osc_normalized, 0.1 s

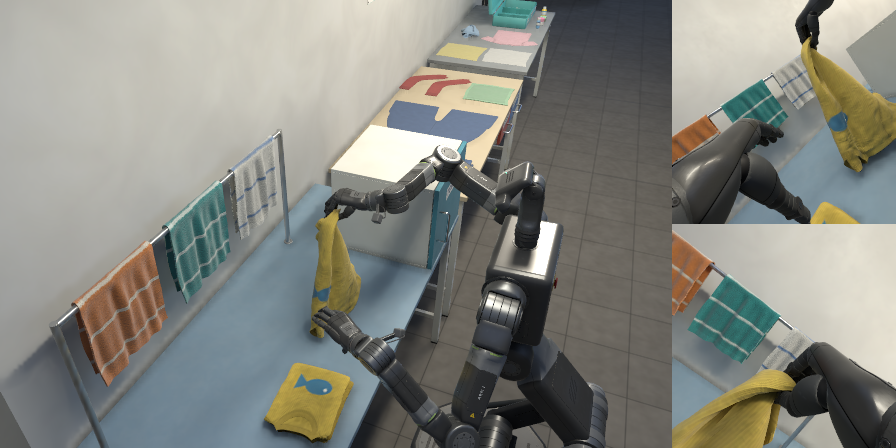R 585 38 422, 60 8 -80, 79 8 60, 2, tips 15 36 125, 22 53 127, 2 54 128, -12 47 122, -28 49 109. L 437 339 267, 52 -32 -79, -69 38 -61, 96, tips 15 12 123, 21 -106 124, 4 -106 125, -13 -107 122, -28 -104 102. Base. Camera -47 1368 1439, 34 -74 -58, -91 -41 -2

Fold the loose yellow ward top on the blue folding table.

[0.000, -0.014, 0.097, 0.000, -0.048, 0.021, 1.00, 0.000, 0.000, 0.000, 0.000, 0.000, 0.000, 0.000, 0.000, 0.000, 0.000, 0.000, 0.000, 0.000, 0.000, 0.000, 0.012, -0.025, -0.006, -0.018, -0.039, -0.024, -1.00, 0.000, 0.000, 0.000, 0.000, 0.000, 0.000, 0.000, 0.000, 0.000, 0.000, 0.000, 0.000, 0.000, 0.000, 0.000, 0.000, 0.000, 0.000]
